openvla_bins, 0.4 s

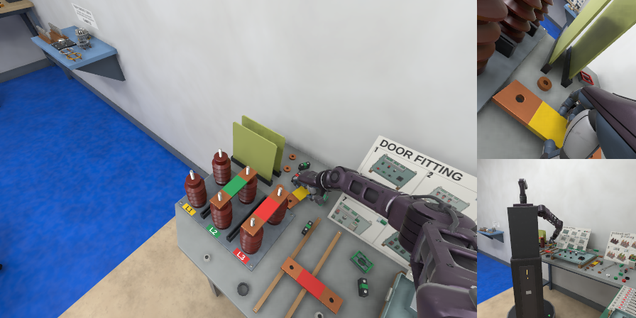R 226 118 820, 0 66 75, -58 -61 54, 22, tips 14 15 91, 15 62 92, 5 37 55, -8 33 49, -18 33 44. Base. Head -9 49. Camera 705, 0 -66 -75

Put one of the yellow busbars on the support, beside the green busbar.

128 92 86 128 128 128 22 128 128 128 128 128 128 128 129 126 128 129 127 128 129 128 128 128 128 128 128
